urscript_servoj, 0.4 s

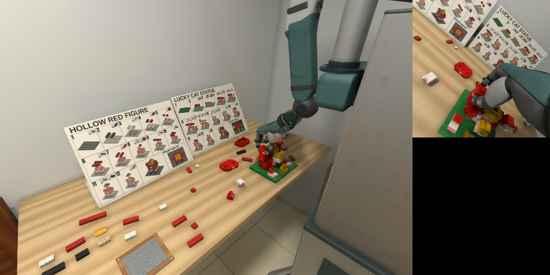R joints -92 65 129 -51 6, 26 388 110, -7 0 -100, 5 100 0, 9, tips 15 30 124, 16 64 126, 7 45 63. Torso joints 925. Base. Camera -590 40 533, 59 66 -47, 74 -68 -3
servoj([-1.6091, 1.1274, 2.2587, -0.8941, 0.1129])
rq_move(231)
set_thumb([0.015, 0.030, 0.124])
set_index([0.016, 0.064, 0.126])
set_middle([0.007, 0.045, 0.063])
set_torso([0.925])
set_base([0.000, 0.000, 0.0000])

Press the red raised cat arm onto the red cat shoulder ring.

servoj([-1.6096, 1.1390, 2.2490, -0.8960, 0.1133])
rq_move(255)
set_thumb([0.016, 0.040, 0.121])
set_index([0.017, 0.052, 0.122])
set_middle([0.007, 0.045, 0.064])
set_base([0.000, 0.000, -0.0001])
